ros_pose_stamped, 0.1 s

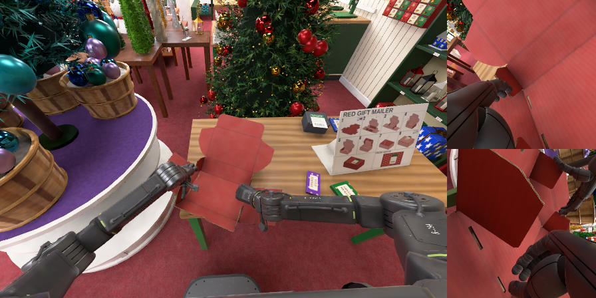R 436 -110 40, 46 -24 -85, 41 91 -3, 7, tips 12 29 104, 17 49 105, 4 49 104, -11 48 101, -23 46 91. L 487 119 68, -7 8 -99, -96 27 9, 81, tips 13 32 89, 18 -110 90, 3 -111 91, -11 -111 87, -26 -105 71. Base. Head -3 49. Camera 132 -4 687, 66 -3 -75, -5 -100 0
right_pose: {position: {x: 0.4358, y: -0.1097, z: 0.0400}, orientation: {x: 0.198, y: 0.942, z: -0.071, w: 0.261}}
right_gripper: {position: 0.0071}
right_thumb: {thumb_x: 0.0117, thumb_y: 0.0295, thumb_z: 0.1036}
right_index: {index_x: 0.0173, index_y: 0.0493, index_z: 0.1052}
right_middle: {middle_x: 0.0041, middle_y: 0.0489, middle_z: 0.1043}
right_ring: {ring_x: -0.0110, ring_y: 0.0478, ring_z: 0.1014}
right_little: {little_x: -0.0229, little_y: 0.0464, little_z: 0.0912}
left_pose: {position: {x: 0.4874, y: 0.1194, z: 0.0683}, orientation: {x: 0.602, y: -0.797, z: -0.053, w: 0.004}}
left_gripper: {position: 0.0806}
left_thumb: {thumb_x: 0.0129, thumb_y: 0.0315, thumb_z: 0.0886}
left_index: {index_x: 0.0177, index_y: -0.1097, index_z: 0.0895}
left_middle: {middle_x: 0.0033, middle_y: -0.1107, middle_z: 0.0909}
left_ring: {ring_x: -0.0105, ring_y: -0.1111, ring_z: 0.0875}
left_little: {little_x: -0.0259, little_y: -0.1046, little_z: 0.0705}
base: {forward: 0.0000, left: 0.0000, turn_left: 0.000}
head: {pan: -0.048, tilt: 0.850}

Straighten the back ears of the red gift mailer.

right_pose: {position: {x: 0.4168, y: -0.1018, z: 0.0652}, orientation: {x: 0.202, y: 0.945, z: -0.070, w: 0.247}}
right_gripper: {position: 0.0300}
right_thumb: {thumb_x: 0.0127, thumb_y: 0.0174, thumb_z: 0.1046}
right_index: {index_x: 0.0174, index_y: 0.0599, index_z: 0.1050}
right_middle: {middle_x: 0.0041, middle_y: 0.0599, middle_z: 0.1053}
right_ring: {ring_x: -0.0110, ring_y: 0.0594, ring_z: 0.1023}
right_little: {little_x: -0.0229, little_y: 0.0594, little_z: 0.0922}
left_pose: {position: {x: 0.4874, y: 0.1196, z: 0.0681}, orientation: {x: 0.602, y: -0.797, z: -0.053, w: 0.004}}
left_thumb: {thumb_x: 0.0128, thumb_y: 0.0316, thumb_z: 0.0888}
left_index: {index_x: 0.0179, index_y: -0.1100, index_z: 0.0904}
left_middle: {middle_x: 0.0035, middle_y: -0.1106, middle_z: 0.0913}
left_ring: {ring_x: -0.0106, ring_y: -0.1113, ring_z: 0.0875}
left_little: {little_x: -0.0262, little_y: -0.1052, little_z: 0.0693}
